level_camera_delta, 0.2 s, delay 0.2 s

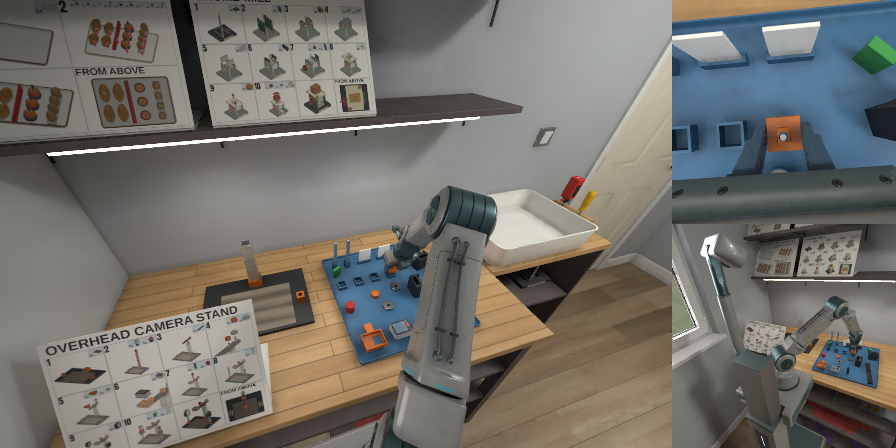R 213 725 710, -11 93 36, 95 0 30, 35. Base. Camera 775, 0 59 81, 100 0 0

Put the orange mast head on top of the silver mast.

R500480499500500500465 B500500500
